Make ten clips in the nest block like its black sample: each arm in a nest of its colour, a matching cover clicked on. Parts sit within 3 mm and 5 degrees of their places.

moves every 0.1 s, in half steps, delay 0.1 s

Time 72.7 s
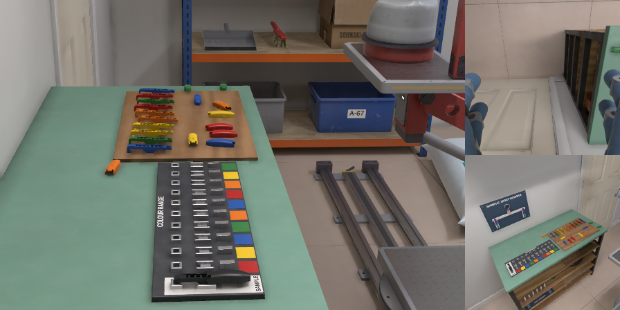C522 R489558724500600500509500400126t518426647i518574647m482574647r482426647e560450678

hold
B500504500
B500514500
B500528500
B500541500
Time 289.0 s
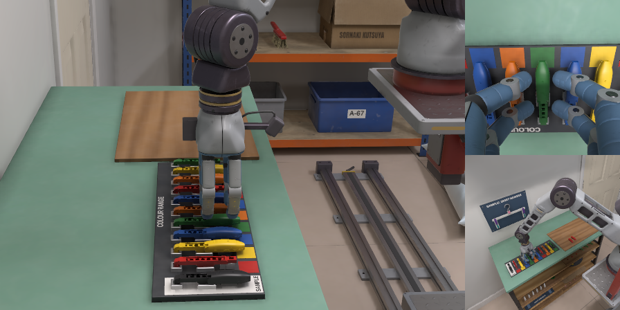C522 R499613483500600500510500401020t518482647i518518647m482518646r482482646e545483532

Rt500505500i500495500m500495500r500505500
Rt500505500i500495500m500496500r500505500
Rt500505500i500495500m500495500r500505500
Rt500505500i500495500m500495500r500505500
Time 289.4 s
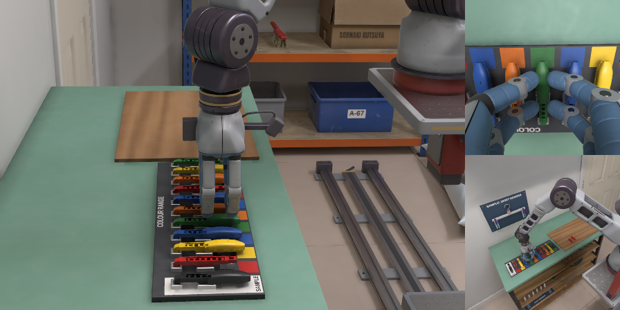C522 R499613483500600500510500401006t518490647i518512647m482512646r482489647e545483532

Rt500504500i500495500m500495500r500505500
R500504500i500495500m500495500r500505500
R500512500t500505498i500493497m500493497r500507497
R500526500t500519489i500473484m500474484r500526484
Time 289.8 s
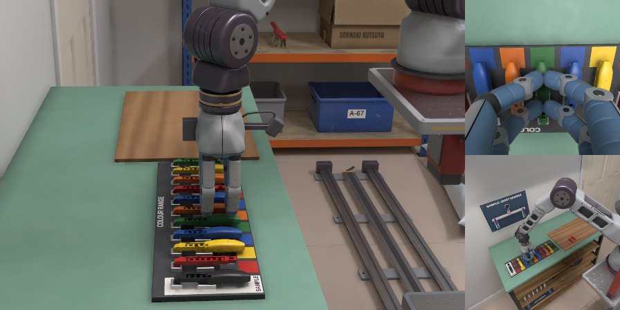C522 R499613483500600500510500401000t518494647i518508647m482507647r482493647e545483532

R501540502t500515492i500480489m500480489r500520489
R501546502t500509496i500490496m500490495r500510495
R503544501t500507497i500493498m500493497r500507497
Rt500507498
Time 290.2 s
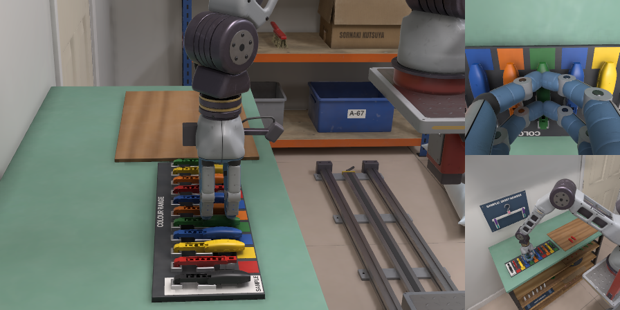C522 R499615483500600500510500401000t519495646i518505644m482506645r482495645e544484531

hold
R501528502
R501498502
R500484500
R502484499t500508497m500491497r500509497
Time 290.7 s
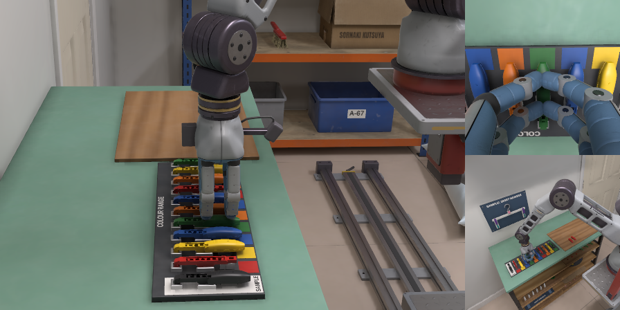C522 R499615483501600500510500401000t519494647i518506645m482506645r482494646e544484531

Rt500508496i500489495m500490496r500510496
R500498500t500509496i500488495m500489495r500512495
Rt500510495i500486494m500487494r500513494
Ri500485493m500486494r500514493
R501498502t500510495m500486493r500514493
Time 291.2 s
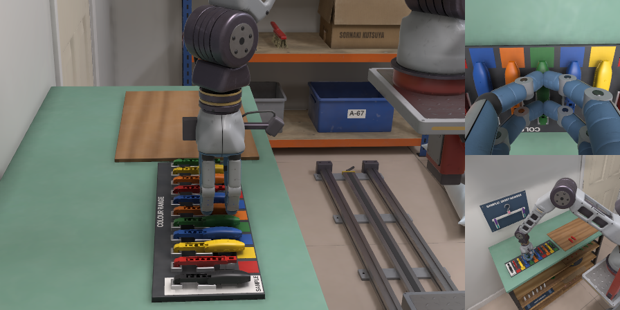C522 R499613483500600500510500401000t519496647i518507646m482506646r482495646e545483532

R500490509500506500500t500505497i500491496m500492496r500508496
R500482522499512498500t500494499i500503499m500504499r500495499
R497480548501520497500t500486500i500512501m500512501r500487501
R497482573501526497500i500513501m500512501r500487501
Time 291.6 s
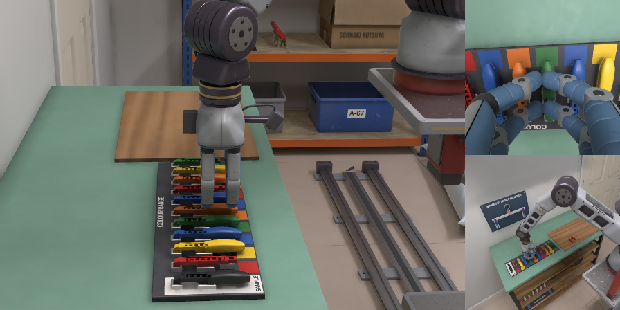C522 R499610486501600500505500400000t519492646i518507646m482508645r482493645e545481533

R497490597501528497500i500509501
R497494611499528498500r500496500
R499500619499528498500r500499500
R499500619501530497500m500499500
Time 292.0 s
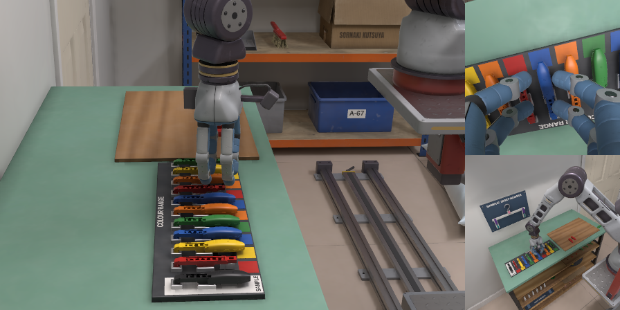C522 R499608506502600499485500401021t519481647i518518647m482519647r482481647e544474543

R499500619501530497500t500501500m500499500
R497500620501530497500i500499500
R497500620501528497500
R497500620501528497500
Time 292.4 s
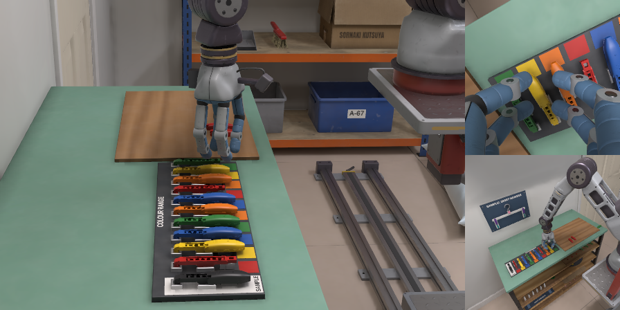C522 R498608530504600498465500406020t519482647i518518647m482518647r482481647e542468557

R498500617499528498500
R499500619499530498500
R498502617499530498500
R499500619501528497500
